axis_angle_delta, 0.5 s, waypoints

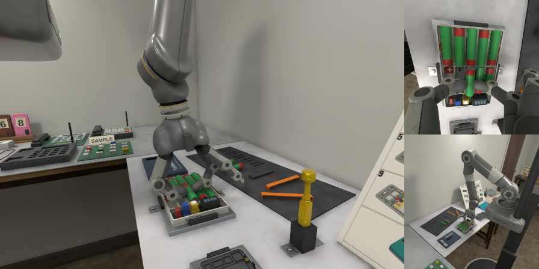R 371 -13 31, 14 -1 -99, 98 -14 14, 12, tips 0 -21 158, 30 110 168, 0 14 160, -30 111 167. Camera 184 -407 270, 47 85 -24, 87 -49 -3

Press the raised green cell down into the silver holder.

position: 2.0 -0.2 1.7; gripper: 2.5; thumb: 0.0 -0.4 0.0; index: 0.0 1.2 -0.9; middle: 0.0 0.9 0.0; ring: 0.0 1.1 -0.8
